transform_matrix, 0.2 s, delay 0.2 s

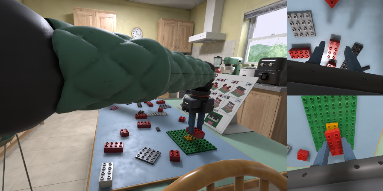R 905 160 72, -1 0 -100, 85 53 -1, 31. L 709 594 76, 1 0 -100, -92 -38 0, 48. Camera 761 -355 309, -11 97 -22, 99 12 3
right matrix: -0.526 0.851 -0.007 0.905 0.851 0.526 -0.004 0.160 0.000 -0.008 -1.000 0.072; gripper: 0.031
left matrix: 0.385 -0.923 0.005 0.709 -0.923 -0.385 -0.003 0.594 0.004 -0.004 -1.000 0.076; gripper: 0.048

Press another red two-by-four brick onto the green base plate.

right matrix: -0.407 0.913 0.002 0.937 0.913 0.407 -0.002 0.162 -0.003 0.001 -1.000 0.052; gripper: 0.000
left matrix: 0.384 -0.923 0.003 0.696 -0.923 -0.384 -0.002 0.626 0.003 -0.002 -1.000 0.059
